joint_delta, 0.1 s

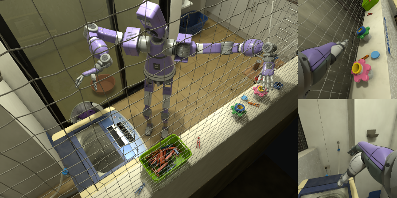R joints -15 114 27 128 34 -77 140, 494 -366 1289, 74 -1 -68, 35 -85 39, 96, tips 15 -12 123, 21 106 124, 4 106 125, -13 107 122. L joints 109 108 -63 60 100 -81 -59, 201 746 1267, 20 24 -95, -98 10 -18, 30, tips 56 -103 75, 27 -143 97, 4 -154 102, -18 -145 97. Torso joints 533. Base. Camera 1266 245 2300, -60 -16 -79, -22 97 -2

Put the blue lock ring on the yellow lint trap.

L501500498500501501499501t510507504i498505505m500506506r500501502 B500500500
